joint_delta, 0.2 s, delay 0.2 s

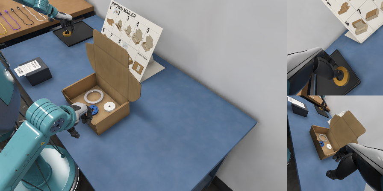R joints 2 49 13 130 75 -86 -21, 358 -298 998, 1 0 -100, 64 77 0, 43, tips 15 18 125, 21 76 125, 4 76 125. L joints 35 86 -61 99 41 -31 62, 434 529 886, 3 1 -100, -95 -31 -3, 0, tips 15 -35 124, 16 -56 125, 6 -45 62. Torso joints 356. Base. Camera 390 -754 1597, 26 63 -73, 92 -38 0

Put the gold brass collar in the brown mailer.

R500500500500500500500501t500500500i500500500m500501500 L491480516661394381594500t502481492i503517492m500501501 B500500500
